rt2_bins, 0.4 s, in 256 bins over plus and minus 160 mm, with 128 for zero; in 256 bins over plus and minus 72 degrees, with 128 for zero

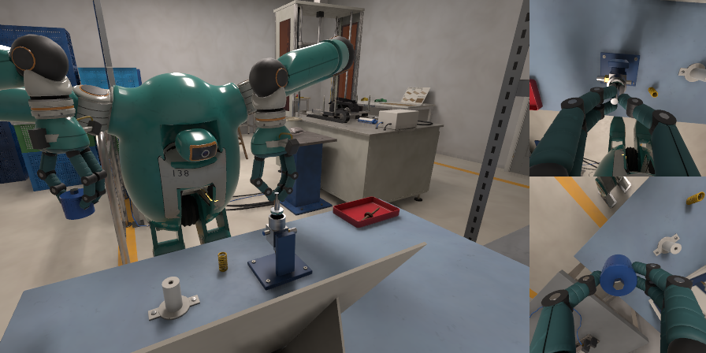R 354 -273 222, -1 0 -100, 65 76 0, 39, tips 0 -29 145, 12 27 146, -12 28 147. L 455 93 190, 2 5 -100, -1 -100 -5, 0, tips 0 9 145, 12 -9 147, -12 -8 146. Base. Camera 940 -181 424, -84 43 -33, 46 89 -1

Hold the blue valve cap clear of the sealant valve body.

0 128 128 128 128 128 128 206 128 128 128 128 128 128 128 128 128 128 128 107 128 128 128 255 128 128 128 128 128 128 128 128 128 128 128 128
